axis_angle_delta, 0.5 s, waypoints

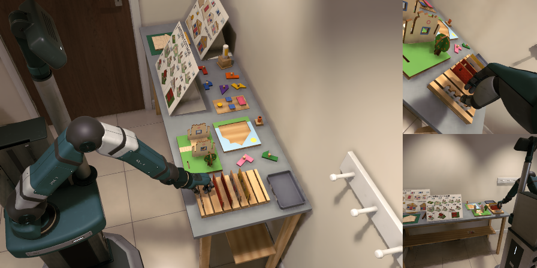R 77 576 862, 2 8 -100, 4 100 8, 15, tips 15 32 124, 21 62 125, 4 62 125. Base. Camera 755 288 2072, -60 25 -76, 37 93 1

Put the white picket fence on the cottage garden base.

position: -0.1 -0.3 -4.3; rotation: -0.28 0.67 -0.69 2.2; gripper: 1.5; thumb: 0.0 0.0 0.0; index: 0.0 0.0 0.0; middle: 0.0 0.0 0.0
base: 0.0 0.0 0.0
